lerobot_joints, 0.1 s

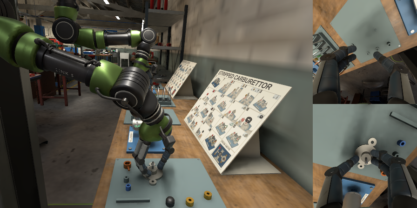R joints 4 -11 83 30 -40 132, 427 -211 23, 0 0 -100, -90 -44 0, 26, tips 0 -22 145, 12 21 147, -12 21 147. L joints 5 -8 104 20 -113 51, 396 238 145, 15 18 -97, -62 -75 -24, 40, tips 0 29 146, 12 -28 146, -12 -28 146. Torso joints 826. Base. Camera 388 -641 331, 8 96 -28, 100 -7 6
{"right_j1.pos": 4.2, "right_j2.pos": -10.6, "right_j3.pos": 82.9, "right_j4.pos": 30.0, "right_j5.pos": -40.4, "right_j6.pos": 132.0, "right_grip.pos": 21, "right_thumb_x.pos": 0.0, "right_thumb_y.pos": -21.9, "right_thumb_z.pos": 145.5, "right_index_x.pos": 11.5, "right_index_y.pos": 21.4, "right_index_z.pos": 146.6, "right_middle_x.pos": -11.5, "right_middle_y.pos": 21.3, "right_middle_z.pos": 146.7, "left_j1.pos": 5.2, "left_j2.pos": -8.4, "left_j3.pos": 103.7, "left_j4.pos": 20.1, "left_j5.pos": -113.1, "left_j6.pos": 50.6, "left_grip.pos": 32, "left_thumb_x.pos": 0.0, "left_thumb_y.pos": 29.2, "left_thumb_z.pos": 145.7, "left_index_x.pos": 11.5, "left_index_y.pos": -27.7, "left_index_z.pos": 146.5, "left_middle_x.pos": -11.5, "left_middle_y.pos": -28.0, "left_middle_z.pos": 146.5, "t1.pos": 825.7, "forward.pos": 0.0, "left.pos": 0.0, "turn_left.pos": 0.0}

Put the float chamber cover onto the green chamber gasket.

{"right_j1.pos": 4.2, "right_j2.pos": -10.5, "right_j3.pos": 82.7, "right_j4.pos": 30.0, "right_j5.pos": -40.3, "right_j6.pos": 131.9, "right_grip.pos": 13, "right_thumb_x.pos": 0.0, "right_thumb_y.pos": -17.4, "right_thumb_z.pos": 145.5, "right_index_x.pos": 11.5, "right_index_y.pos": 16.9, "right_index_z.pos": 146.6, "right_middle_x.pos": -11.5, "right_middle_y.pos": 16.4, "right_middle_z.pos": 146.7, "left_j1.pos": 5.2, "left_j2.pos": -8.3, "left_j3.pos": 103.6, "left_j4.pos": 20.2, "left_j5.pos": -113.1, "left_j6.pos": 50.6, "left_grip.pos": 32, "left_thumb_x.pos": 0.0, "left_thumb_y.pos": 29.5, "left_thumb_z.pos": 145.8, "left_index_x.pos": 11.5, "left_index_y.pos": -27.3, "left_index_z.pos": 146.3, "left_middle_x.pos": -11.5, "left_middle_y.pos": -28.2, "left_middle_z.pos": 146.5, "t1.pos": 825.5, "forward.pos": 0.0, "left.pos": -0.1, "turn_left.pos": 0.0}
